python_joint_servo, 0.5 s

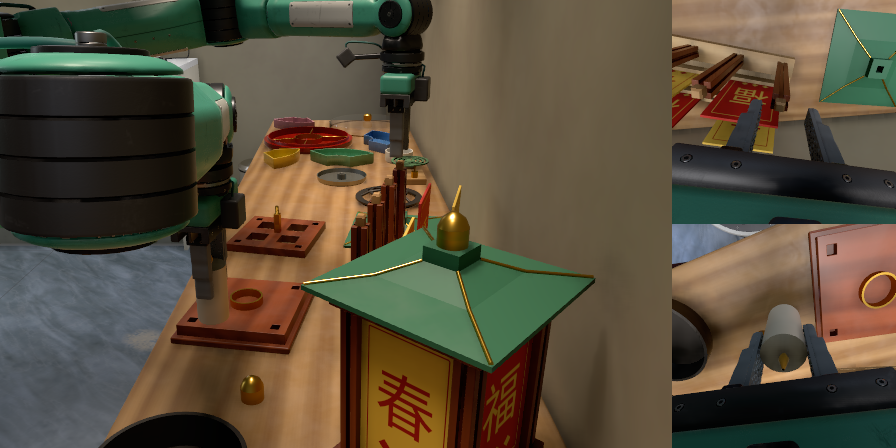R joints 92 20 -99 117 -92 82 -73, 433 -2 133, -1 0 -100, 17 99 0, 39. L joints 99 41 -97 78 97 -91 20, 698 294 232, 0 0 -100, 29 96 0, 45. Torso joints 603. Base. Camera 582 -688 472, 1 93 -36, 100 -1 0
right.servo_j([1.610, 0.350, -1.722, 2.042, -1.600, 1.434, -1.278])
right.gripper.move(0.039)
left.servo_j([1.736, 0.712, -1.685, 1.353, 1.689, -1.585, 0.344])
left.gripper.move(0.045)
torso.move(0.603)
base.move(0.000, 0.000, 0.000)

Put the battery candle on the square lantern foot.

right.servo_j([1.602, 0.054, -1.706, 1.749, -1.569, 1.427, -1.268])
right.gripper.move(0.035)
left.servo_j([1.745, 0.710, -1.682, 1.351, 1.693, -1.595, 0.344])
torso.move(0.597)
base.move(0.000, 0.000, 0.001)
